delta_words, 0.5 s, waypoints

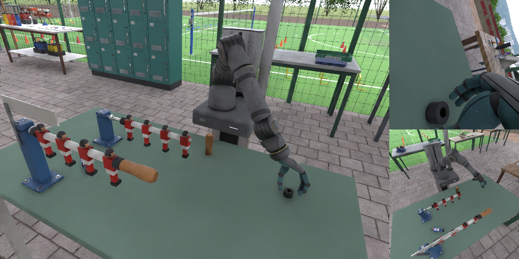R 330 529 574, -7 94 -33, 98 0 -22, 47, tips 13 10 105, 18 69 105, 3 69 106. Base. Camera 560, 2 48 87, 100 -3 0

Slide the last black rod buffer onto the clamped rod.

R right 1 down 14 away 3 tipaway 0 open 1t500500500i500500500m500500500 B500500500
